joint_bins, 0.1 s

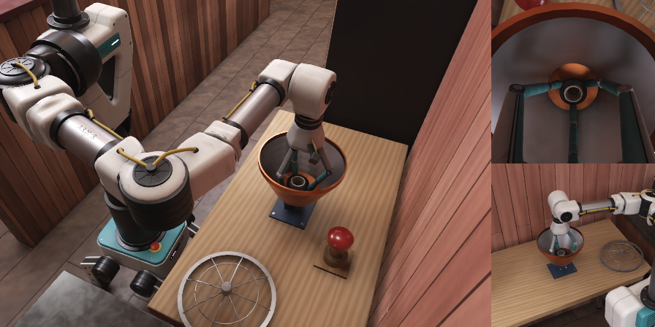R joints 92 24 -86 103 89 -94 -97, 575 1 97, 0 0 -100, -100 6 0, 51, tips 0 -31 198, 28 15 199, -28 16 199. Torso joints 293. Camera 665 -624 793, -25 66 -71, 94 35 0

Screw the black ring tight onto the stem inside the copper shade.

129 127 127 128 127 127 171 50 128 128 128 127 128 127 129 127 127 128
